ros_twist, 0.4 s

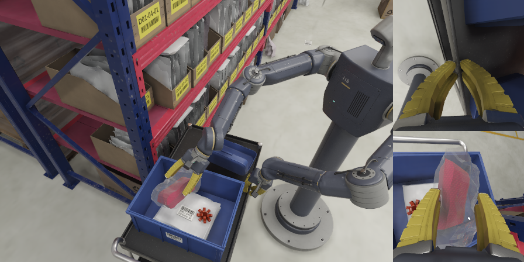R 932 -41 1067, 68 6 -73, 34 -91 24, 76. L 596 15 856, 21 -25 -95, 60 -73 33, 5. Camera 1116 501 1959, -31 -62 -72, -89 45 -1

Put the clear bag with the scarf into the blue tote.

right_twist: {linear: {x: 0.009, y: 0.008, z: -0.170}, angular: {x: 0.00, y: 0.00, z: 0.00}}
right_gripper: {position: 0.071}
left_twist: {linear: {x: 0.000, y: 0.000, z: 0.000}, angular: {x: 0.00, y: 0.00, z: 0.00}}
left_gripper: {position: 0.000}
